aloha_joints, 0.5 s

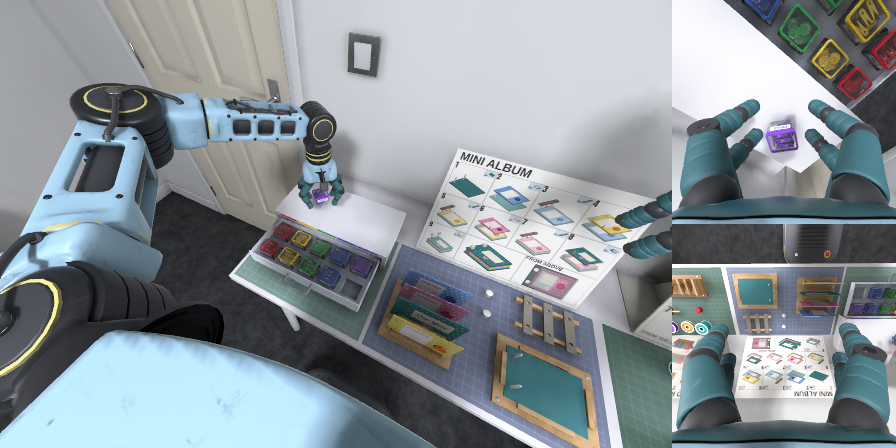R joints 157 52 -120 109 -46 103 142, 356 -220 1232, 0 0 -100, 0 100 0, 112, tips 19 -66 131, 19 66 131, -19 66 131, -19 -66 131. L joints 101 51 -114 90 98 -75 -17, 514 280 926, -1 -1 -100, -60 80 0, 49, tips 19 33 131, 19 -33 131, -19 -33 131, -19 33 131. Torso joints 710. Base. Head 27 52. Camera 120 34 1403, 55 28 -79, 45 -89 0
[1.768, 0.892, -1.994, 1.570, 1.711, -1.307, -0.299, 0.44, 0.019, 0.033, 0.131, 0.019, -0.033, 0.131, -0.019, -0.033, 0.131, -0.019, 0.033, 0.131, 2.745, 0.906, -2.096, 1.909, -0.800, 1.793, 2.472, 1.00, 0.019, -0.066, 0.131, 0.019, 0.066, 0.131, -0.019, 0.066, 0.131, -0.019, -0.066, 0.131, 0.710, 0.000, 0.000, 0.000, 0.470, 0.908]

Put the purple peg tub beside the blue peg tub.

[1.715, 0.805, -1.964, 1.299, 1.750, -1.317, -0.293, 0.45, 0.019, 0.033, 0.131, 0.019, -0.033, 0.131, -0.019, -0.033, 0.131, -0.019, 0.033, 0.131, 2.746, 0.906, -2.096, 1.909, -0.799, 1.794, 2.472, 1.00, 0.019, -0.066, 0.131, 0.019, 0.066, 0.131, -0.019, 0.066, 0.131, -0.019, -0.066, 0.131, 0.710, 0.000, 0.000, 0.000, 0.470, 0.907]
